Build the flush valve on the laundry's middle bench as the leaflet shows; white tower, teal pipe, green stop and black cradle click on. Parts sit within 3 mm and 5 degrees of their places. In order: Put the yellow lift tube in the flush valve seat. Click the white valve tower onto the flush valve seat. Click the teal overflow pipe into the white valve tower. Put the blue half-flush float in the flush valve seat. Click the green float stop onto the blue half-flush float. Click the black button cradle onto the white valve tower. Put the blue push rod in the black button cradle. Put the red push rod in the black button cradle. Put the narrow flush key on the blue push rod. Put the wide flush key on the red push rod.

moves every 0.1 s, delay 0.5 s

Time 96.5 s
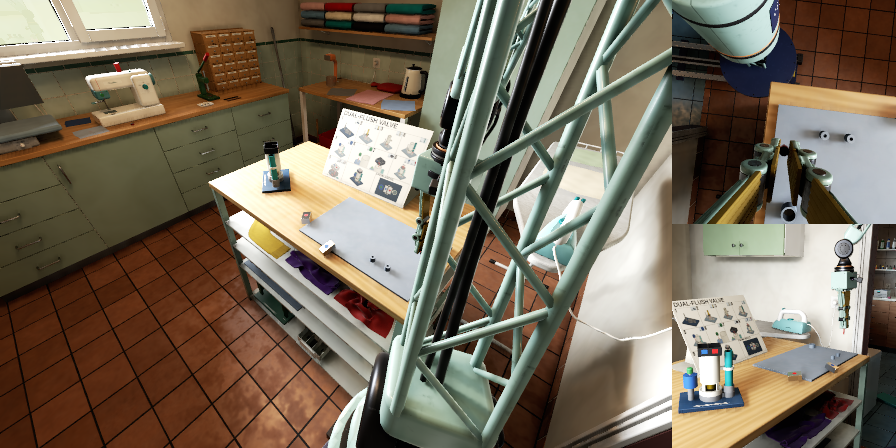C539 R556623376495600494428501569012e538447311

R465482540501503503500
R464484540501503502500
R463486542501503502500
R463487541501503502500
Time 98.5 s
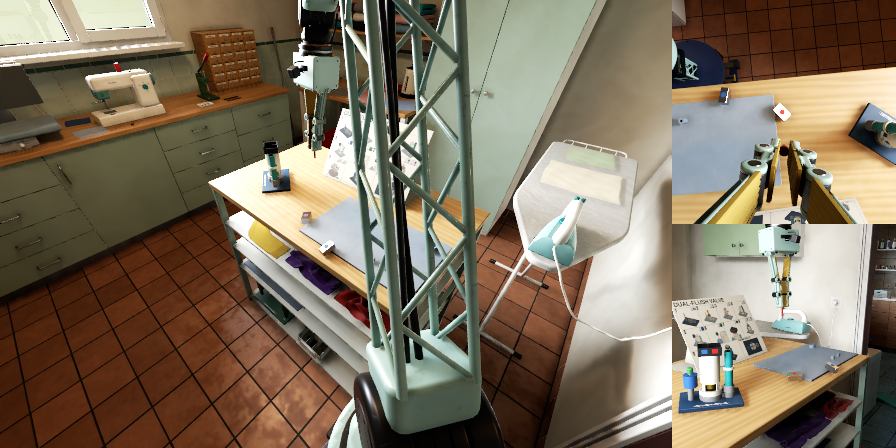C539 R481591460494600494445502583012e509465355

R462506543502503501500
R462507543502503501500
R462509543501504501500
R462512541501504502500
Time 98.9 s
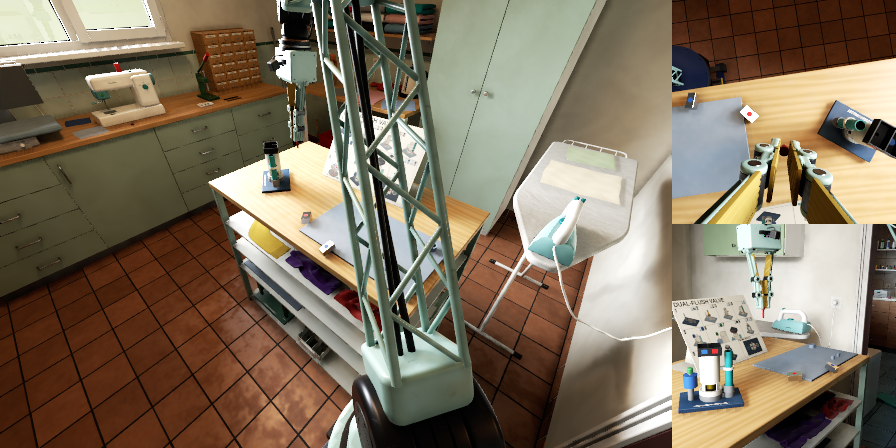C539 R465591478494600494449502586012e500477370

R466515537502503502500
R472516531502503501500
R480519522
R488521513501501501500
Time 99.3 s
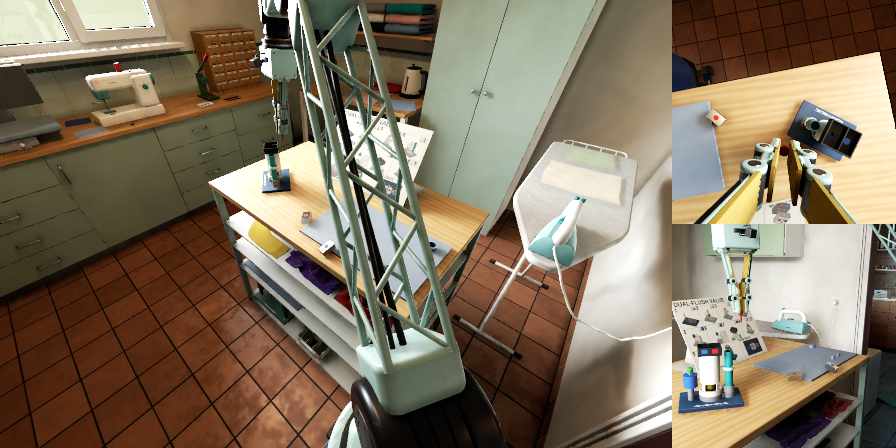C539 R450592496494600494453502588012e491493386

R495516506
R499510502
R500505500
hold
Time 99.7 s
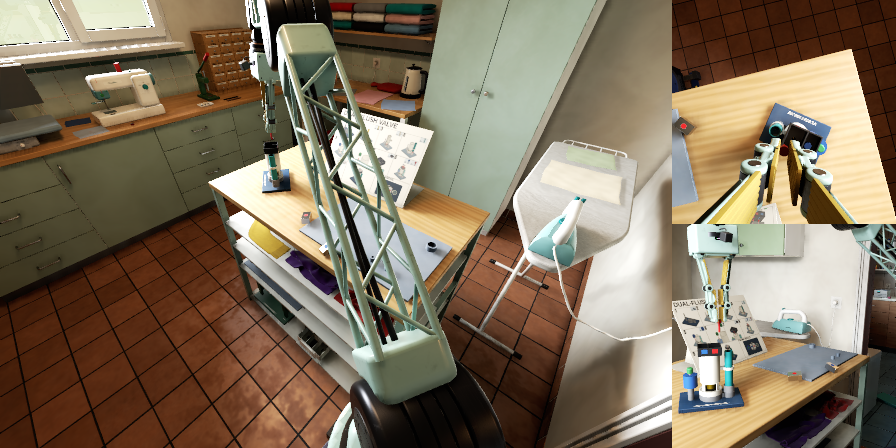C539 R438596509493600495457502590012e481515401

hold
R500509500
R500518500
R499519501
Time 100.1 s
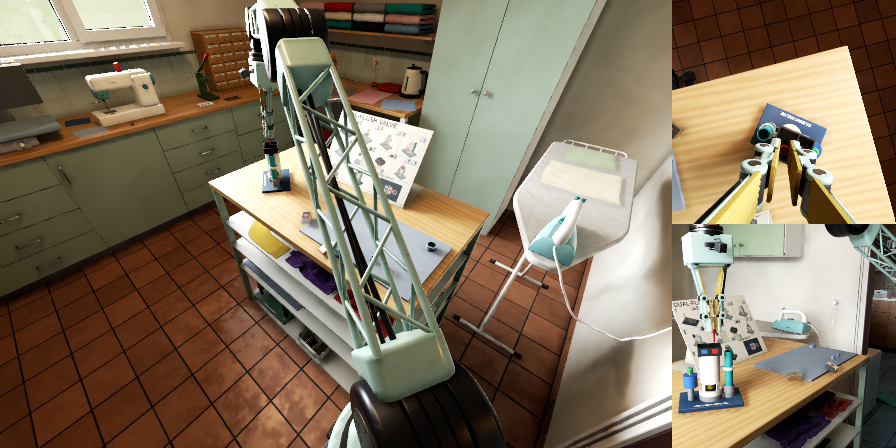C539 R435603512492600495458501591012e479521405

R500514500
R500510500501501500500
R500509500
R500505500
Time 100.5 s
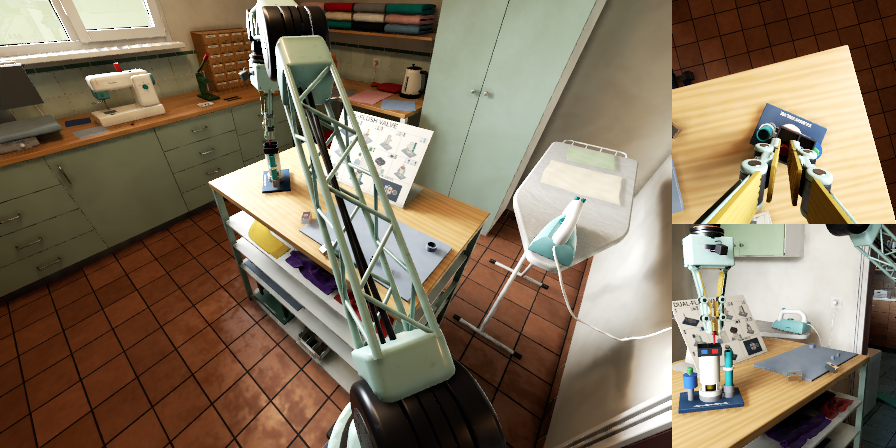C539 R435604512492600496458501591012e480520404

hold
R500500500
hold
R500500500500500500516
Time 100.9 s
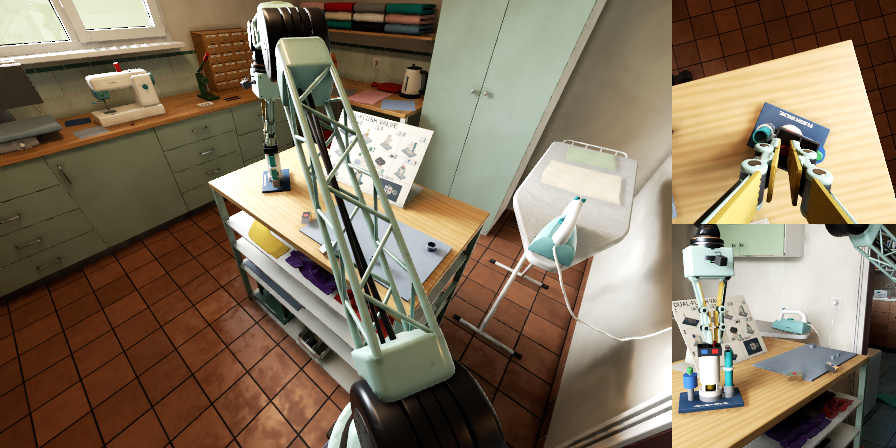C539 R435612512492600496459501591012e479521405

hold
hold
hold
hold
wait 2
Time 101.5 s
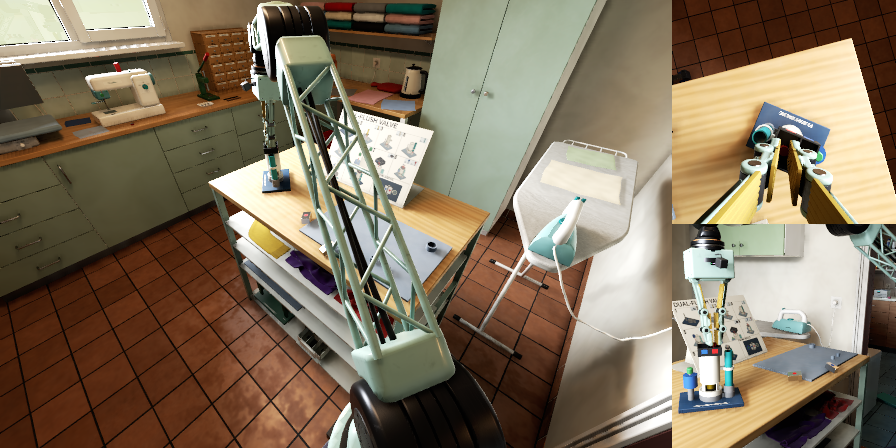C539 R435613513492600496459500591012e480520404

hold
R501492498500501500500
R503483494501503501540
R508480484502507501540
